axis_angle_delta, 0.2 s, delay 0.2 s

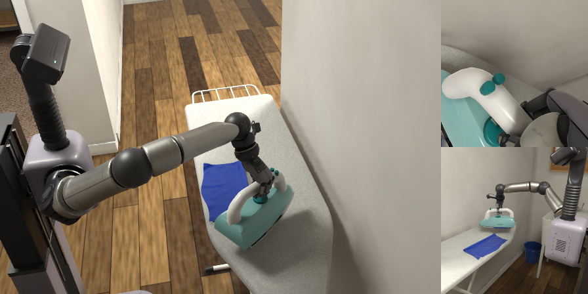R 578 -174 1045, -12 17 -98, 59 -78 -21, 0, tips 13 31 102, 17 46 104, 4 39 102, -10 41 102. Camera 375 -1094 1892, 9 80 -59, 99 -16 -6

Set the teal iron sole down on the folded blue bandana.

position: -1.8 5.8 0.3; rotation: 0.00 0.01 1.00 20.1; thumb: 0.2 2.3 -1.0; index: -0.1 -1.7 -0.8; middle: 0.0 -0.1 -0.1; ring: 0.1 -0.5 -0.2
